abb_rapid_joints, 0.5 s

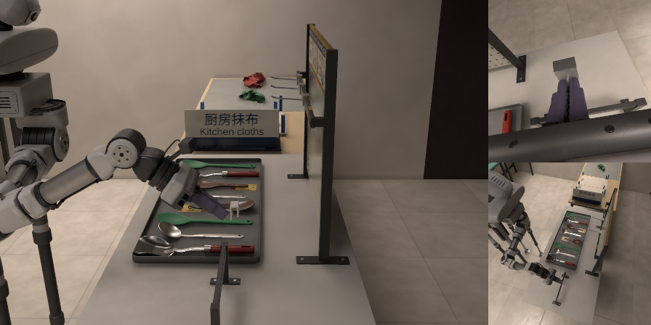R joints 92 78 -61 96 -99 66 -2, 751 -407 230, 81 -1 -59, -1 -100 1, 3. Torso joints 618. Base. Camera 841 -1394 686, -4 94 -34, 100 4 -1
MoveAbsJ [92.1,77.8,-60.7,95.7,-99.3,66.1,-2.3], vmax, fine, tool0;
g_MoveTo 3.3;
Set_torso [618.3];
Set_base [0.0,0.0,0.0];

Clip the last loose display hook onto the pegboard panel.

MoveAbsJ [82.9,89.1,-57.9,100.1,-100.7,70.5,16.7], vmax, fine, tool0;
g_MoveTo 0.3;
Set_base [0.0,0.1,0.0];
